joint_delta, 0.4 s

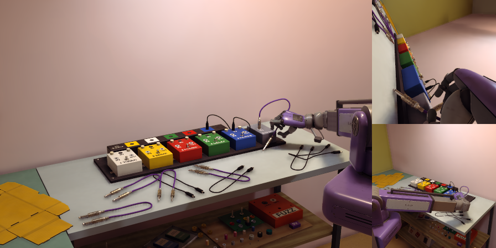R joints 52 72 151 86 -75 -132, 619 -384 67, 76 6 -65, 49 60 63, 10, tips 17 28 104, 18 68 105, 6 36 87, -9 32 79, -18 32 70. Torso joints 649. Base. Camera -338 1301 797, 61 -72 -34, -77 -64 -2

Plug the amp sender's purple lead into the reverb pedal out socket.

R488466489574551494501t501499500i500500500m500500500r500500499l500500501 B500500500
